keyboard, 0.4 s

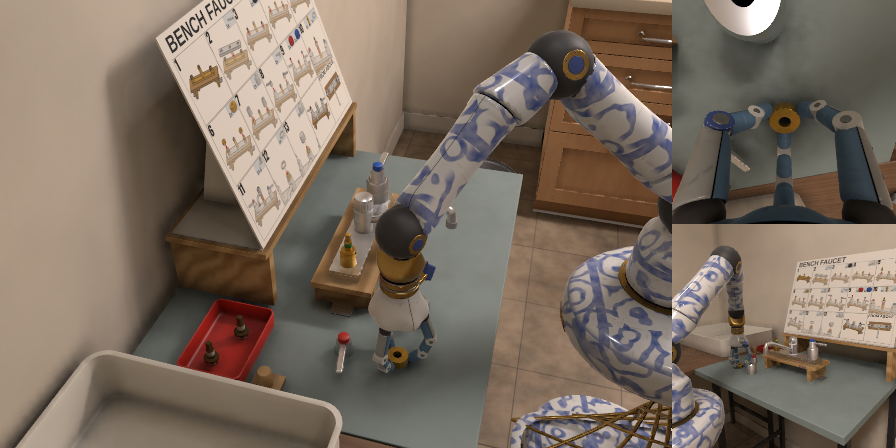R 82 855 753, 1 100 -1, 42 -2 -91, 32, tips 0 -24 147, 22 12 147, -20 12 147. Base. Camera 871, -1 61 79, 100 2 0

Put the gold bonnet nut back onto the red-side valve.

> a2 r23 w4 q8 x16 thumb 0 3 -2 index -4 -1 -2 middle 3 -2 -1
